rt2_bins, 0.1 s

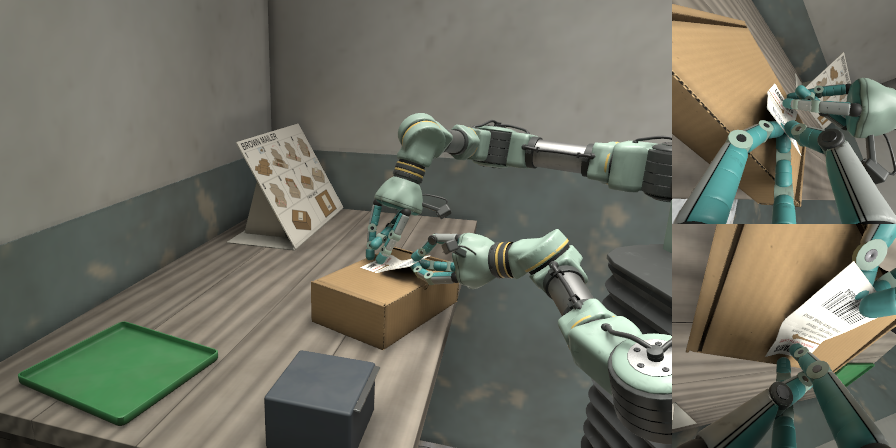R 589 -272 919, 34 20 -92, 63 68 38, 28, tips 0 34 130, 9 11 154, -15 8 155. L 532 -189 927, 66 -70 -26, 18 -19 96, 1, tips 0 9 147, 7 -5 147, -7 -5 148. Base. Camera 789 738 1286, -10 -95 -29, -99 11 0

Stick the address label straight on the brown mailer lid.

0 128 128 128 128 128 128 196 128 128 128 129 128 128 128 128 128 126 130 128 128 128 128 249 128 129 128 129 127 128 127 128 128 128 128 128
